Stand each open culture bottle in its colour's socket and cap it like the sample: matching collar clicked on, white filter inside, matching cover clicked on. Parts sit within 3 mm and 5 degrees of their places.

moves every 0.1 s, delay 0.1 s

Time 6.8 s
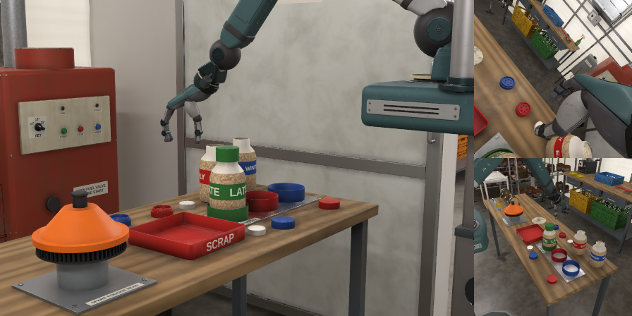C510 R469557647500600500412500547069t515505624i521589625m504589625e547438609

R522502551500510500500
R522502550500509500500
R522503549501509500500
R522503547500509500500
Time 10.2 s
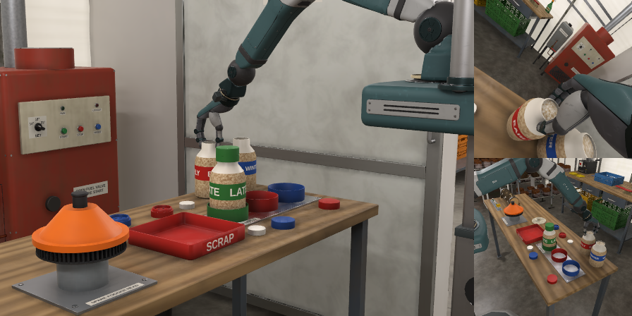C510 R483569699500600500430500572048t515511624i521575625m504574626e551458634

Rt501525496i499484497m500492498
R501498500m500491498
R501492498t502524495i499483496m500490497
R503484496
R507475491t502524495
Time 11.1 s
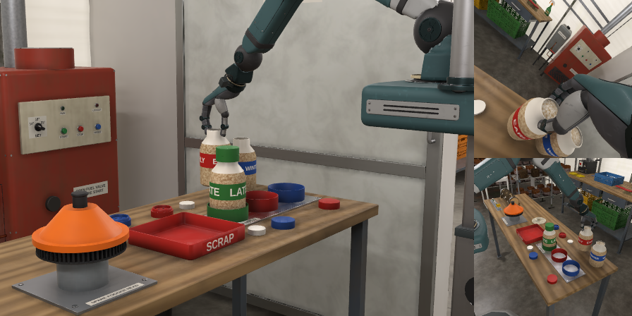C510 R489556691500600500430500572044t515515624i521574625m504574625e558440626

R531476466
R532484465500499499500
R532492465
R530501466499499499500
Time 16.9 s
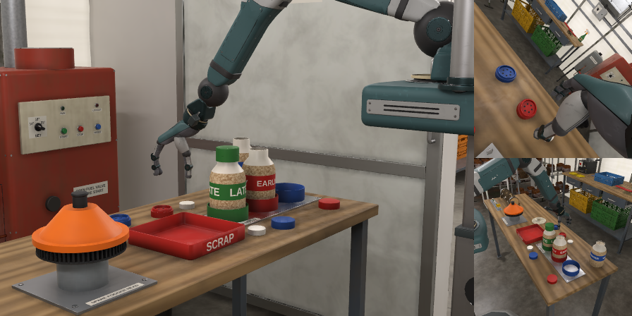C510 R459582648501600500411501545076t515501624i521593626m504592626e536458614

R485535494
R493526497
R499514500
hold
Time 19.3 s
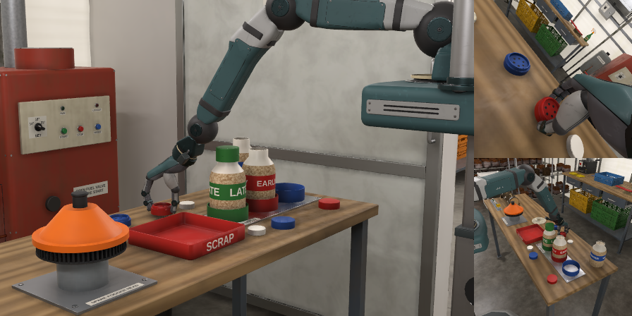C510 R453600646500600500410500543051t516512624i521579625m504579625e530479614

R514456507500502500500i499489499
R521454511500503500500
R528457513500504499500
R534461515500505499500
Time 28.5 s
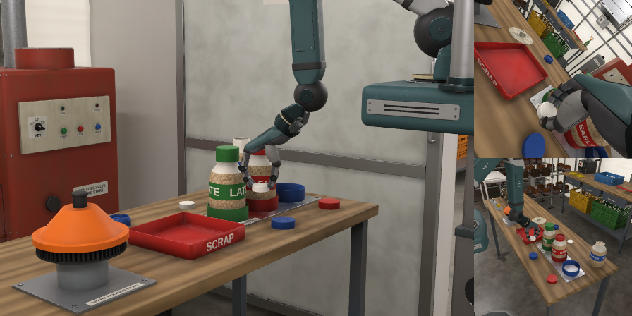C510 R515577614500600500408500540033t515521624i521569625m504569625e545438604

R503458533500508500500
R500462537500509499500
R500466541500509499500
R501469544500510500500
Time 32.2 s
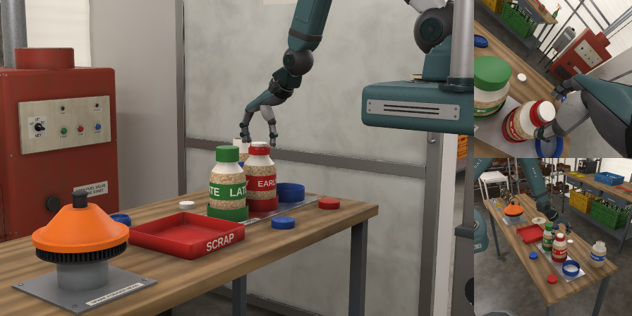C510 R516560660500600500428500569076t515501624i521592625m504592626e566428617

R508481502500502500500
R520480504500504500500
R532485506500507500500
R540491508500509500500
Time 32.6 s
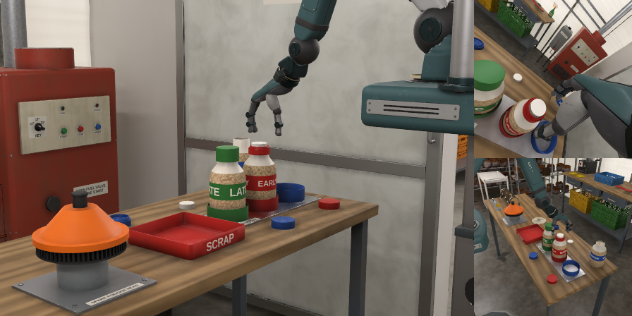C510 R522553661500600500431500572076t515502625i521592625m504592626e571423614

R545501508500510500500
R546514507500510500500
R544525507500510499500
R541532507500509499500
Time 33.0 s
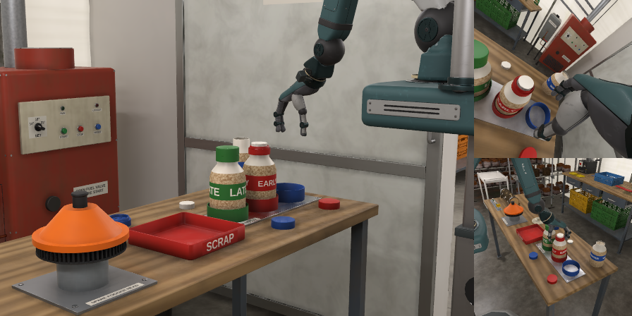C510 R540555663499600500442500582076t515502625i521592625m504592626e578420615

R538536506500509499500
R536538505500509500500
R532541504500508500500
R528544504500507500500
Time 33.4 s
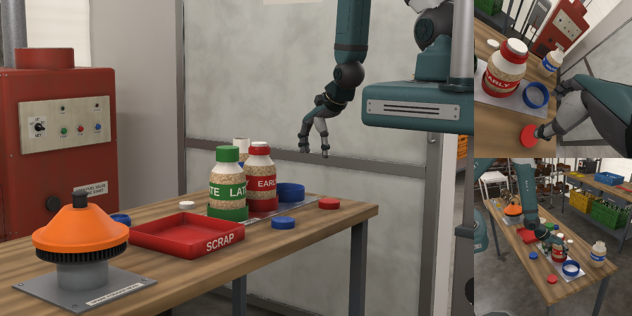C510 R555571665500600500454500589076t515502625i521592625m504592626e578429629

R522545503500505499500
R516544502501504500500
R511538501
R505528501500501500500
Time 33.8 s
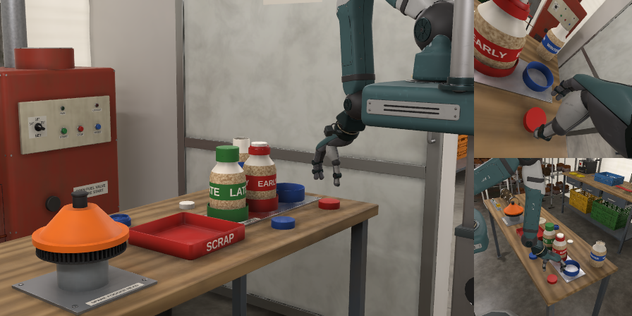C510 R563590666500600500460500592076t515502625i521592625m504592626e576447644

R502517501
hold
hold
hold
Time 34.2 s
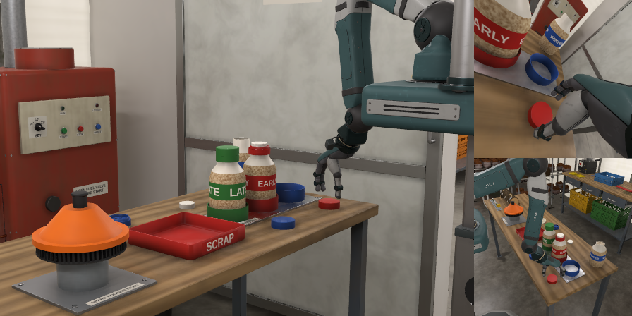C510 R564596666500600500461500592076t515502625i521592625m504592626e576455649

hold
R500506500t500503500i500494501m500495500
R500512499i500494501
R500515499t500503500i500495500m500495500
R500513500t500503500i500498500m500495500
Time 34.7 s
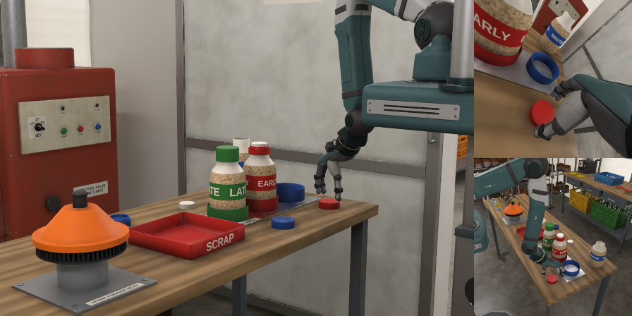C510 R564598666500600500461500592070t515503625i521588626m504589626e575458650

R500510500t500503500i500497500m500495500
R500507500t500503500i500496500m500495500
Rt500503500m500495500
R500501500t500503500i500496500m500495500
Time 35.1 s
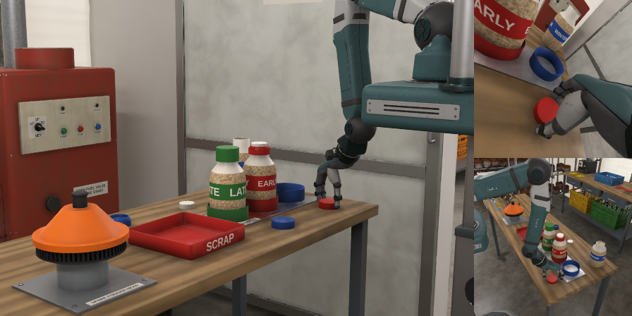C510 R564603666500600500461500592062t515507625i521584626m504583626e574463652

Rt500503500i500496500m500495500
Rt500503500i500496500m500494500
Rt500499500i500495500m500499500
Ri500495500
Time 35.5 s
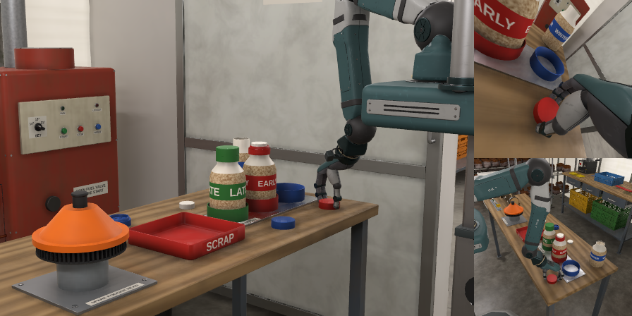C510 R564603666500600500461500592055t516509625i521580626m504578626e574463652

Ri500494500
R500498500t500507499i500497499m500497499
R500489500t500514499i500495499m500495499
R499478499t501519498i500492498m500493498
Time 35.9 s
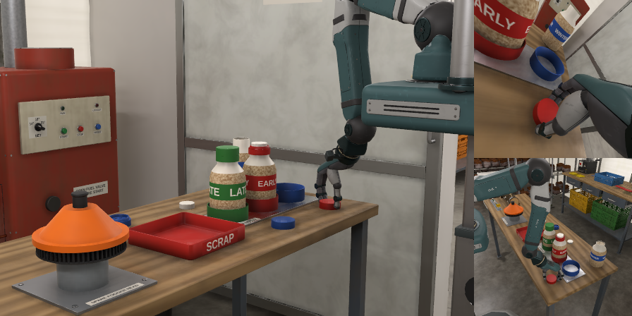C510 R564603666500600500461500592054t515507625i521576626m504577626e574463652

R495466498500498500500t501516499
R490458496500497500500t501517498i499488498m500492498
R484454494500495500500
R480454493500494500500
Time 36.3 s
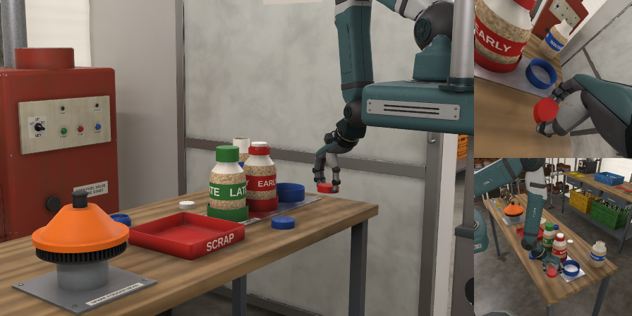C510 R562590665500600500459500591051t515510624i521576625m504576625e575449645

R477454492500493500500
R476455492500493500500
R474456494500493500500
R472457495499493500500
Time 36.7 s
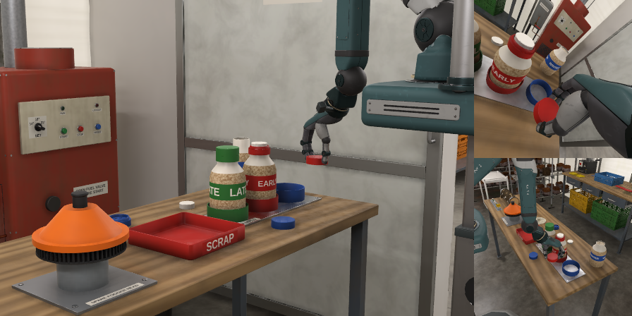C510 R553570662500600501450500587051t515510624i521576625m504575625e577430629

R467461496499492500500
R462466496500491500500
R457476496500491500500
R453486496500491500500
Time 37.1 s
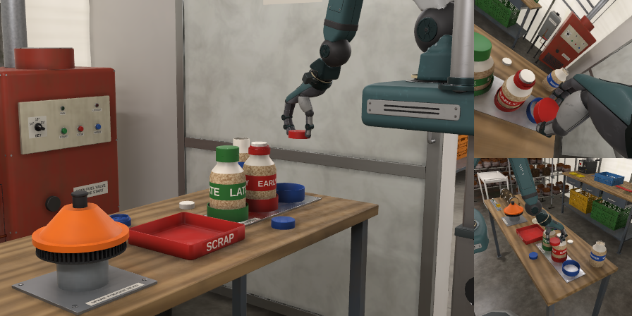C510 R540554661500600500440500580051t515510624i521576625m504575625e580419613

R453499497500491500500
R457510497500492500500
R469515498500495501500
R481514498500497501500
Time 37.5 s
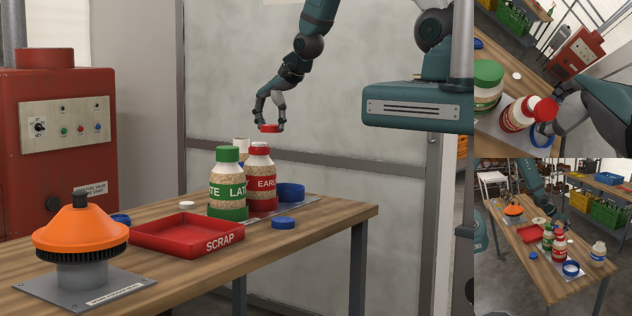C510 R521552660501600500430501571051t515510624i521576625m504575625e573421612

R492508499
hold
hold
R498500500t501523497i500486497m501491498
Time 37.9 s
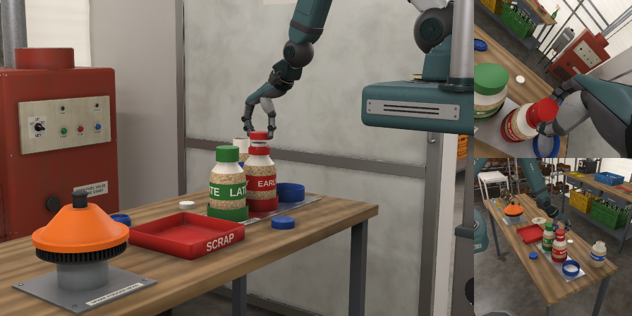C510 R517556660500600500428500570051t515510624i521576625m504575625e569425614

R497502502t502539491i499476494m501486496
R498508502t504552483i499467489m501481494
R499513501t504552482
R500514500t505553482i499467489m501480494
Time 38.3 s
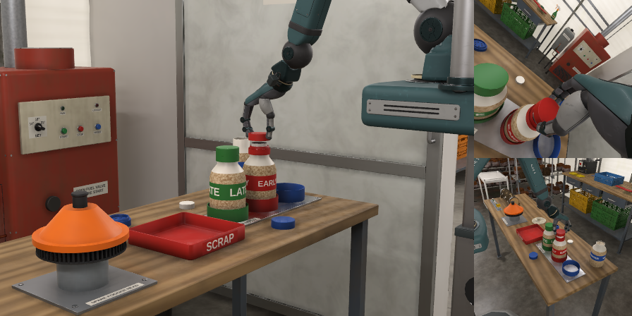C510 R516557660500600500428500570049t515511624i521575625m504575625e567426615

R500512500t505552481i499467488
R500510500i499466488
R500511500
R500513500
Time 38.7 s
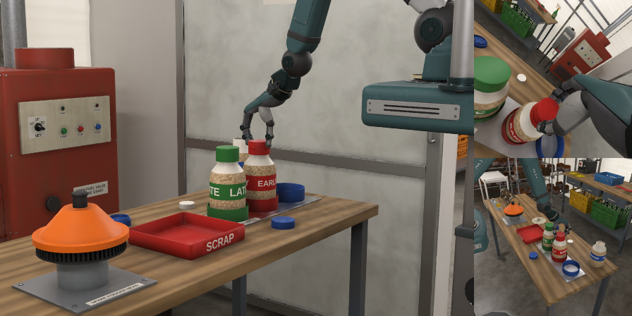C510 R516562660500600500428500570049t515511624i522575625m504575625e565429618

R500515500
R500515499
R500513499
R500507499
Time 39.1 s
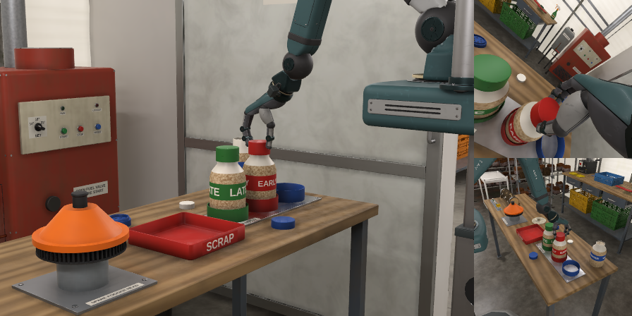C510 R516563661499600501428499570048t515510624i523573625m504573624e564430619

R500501499
R500496499
R500491499
R500491499
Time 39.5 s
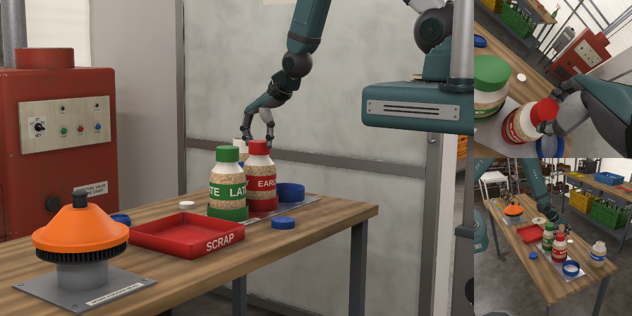C510 R516562661500600500428500570048t515510624i523573625m504574625e565429618

hold
hold
hold
hold
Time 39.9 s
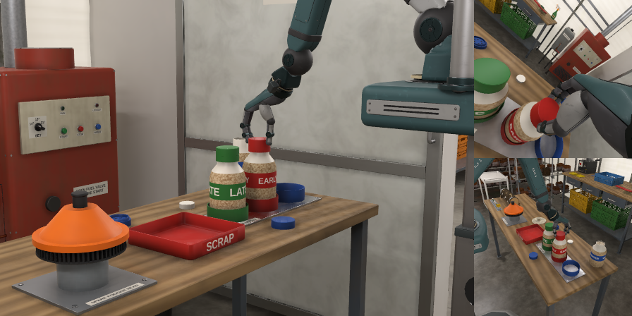C510 R516560660499600501428499570048t515510624i524573625m504574625e566428617

R500503499t504541490i497475493m500485496
R500507499t501515499i499491499m500495499
Rt500499500i500501500m500501500
Rt500497500i501503500m501503500
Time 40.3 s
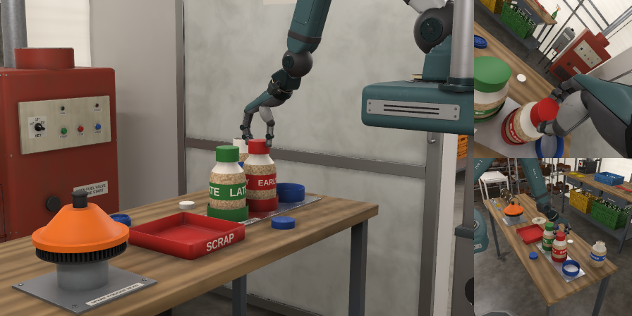C510 R516562660499600501428499570049t515510624i523574625m503574625e565429618

Rt500496499i501505500m500505500
R500500500t500490499i499515500m500516500
R500492501t500494500m500515500
R499484504t500498501i498509500m500509500
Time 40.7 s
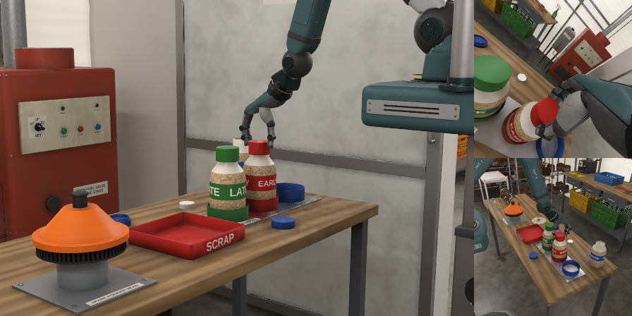C510 R516562660500600500428500570068t515502624i523585626m504585625e565428617

R496480513500502500500t500503501m500501500
R492480524500503500500
R489482535500504500500t501503500i499499500
R489483543500505500500
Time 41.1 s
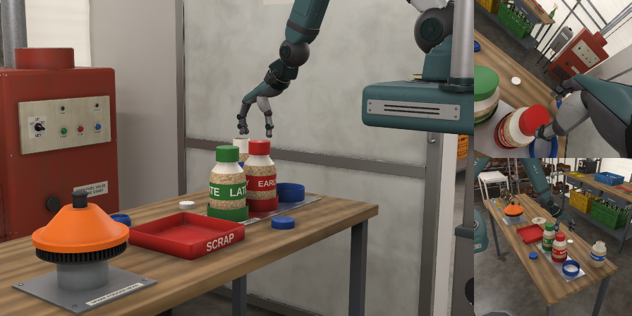C510 R514554665500600500430500571072t514502624i522590626m504590625e568426616

R490490548500505500500
R491498550500505500500
R492502551500505500500
R493503551501505500500
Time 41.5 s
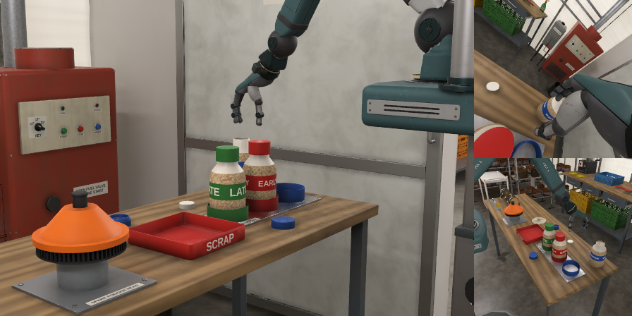C510 R509550685500600499435501576070t515504624i521589626m504590625e568430623

R494508550501505500500
R495514548501505500500
R496518545501504500500
R497520540501503500500
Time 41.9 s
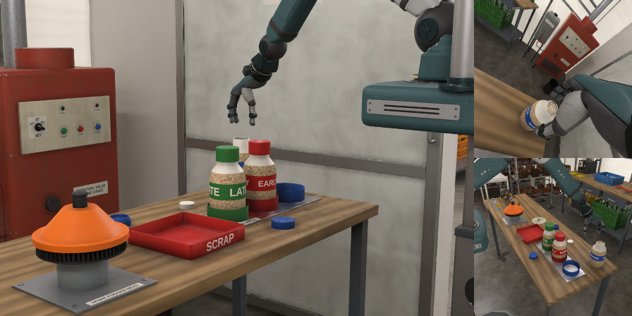C510 R507553706500600499441501581070t515504624i521589626m504590625e565441633

R498518528501503501500
R499515515
R500508506
hold
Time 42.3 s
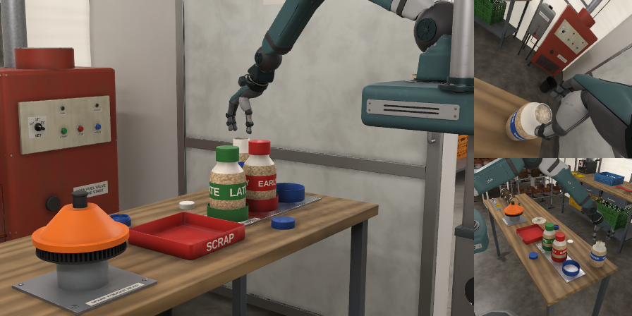C510 R506561718500600499444500583070t515504624i521589626m504590625e563452640

hold
hold
R501506501t500505500i500496500m500495500
R501512501
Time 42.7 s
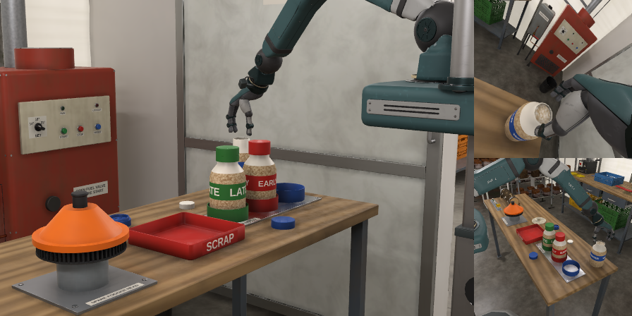C510 R506562719500600500444500583070t515504624i521589626m504590625e563453641

R500515501t500505500i500496500m500495500
R500514500t500505500i500496500m500495500
R500511500500500500500t500504500i500496500m500495500
R500508500t500504500i500496500m500495500
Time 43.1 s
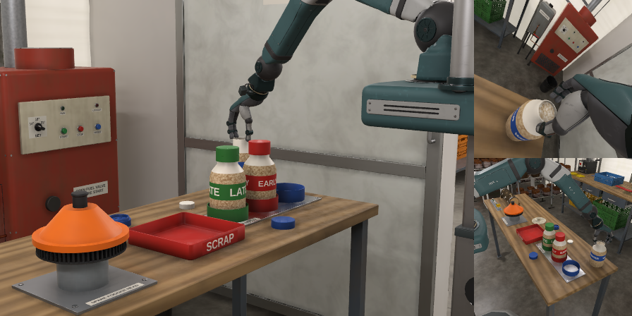C510 R506567719500600500444500583059t516510624i521584626m504584626e562456642

Rt500504500i500495500m500495500
Rt500504500i500495500m500495500
Rt500499500i500495500m500495500
Ri500494500m500495500
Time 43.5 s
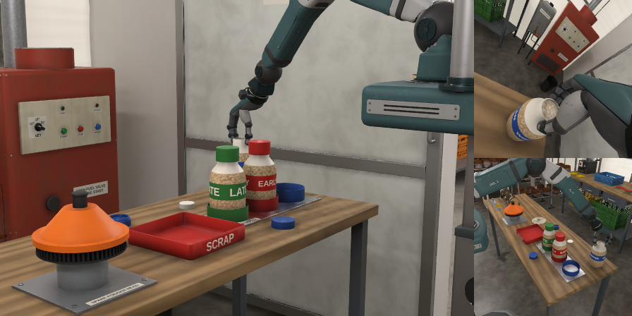C510 R506569719500600500444500583050t516513624i521579626m504577626e562458643

Ri500494500m500494500
Ri500494500m500494500
Rt500501500i500499500m500499500
R501499499t500511500i500494499m500498499
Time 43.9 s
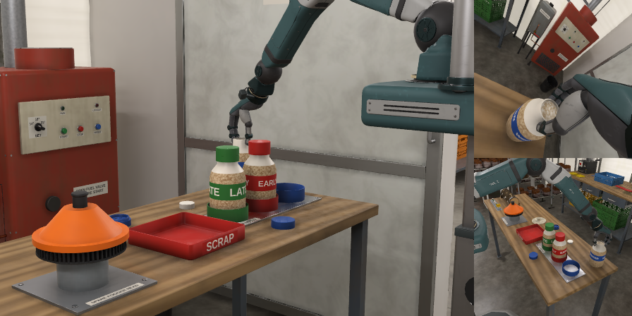C510 R506569719500600500444500583047t516511624i521573626m504572626e562458643

R502492497t501521497i500489497m500495498
R504483495t501526496i499484496m501492497
R508472489m501491497
R514465481t501526495i499482495m501489497
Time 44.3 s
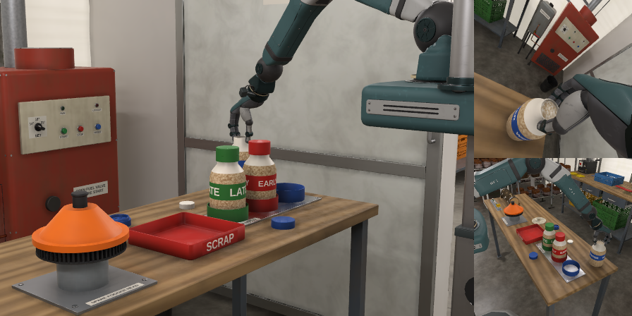C510 R507566718500600500444500583044t516514625i521573626m504572626e563455642

R520463473
R524466469
R529474466499501500500
R533482465
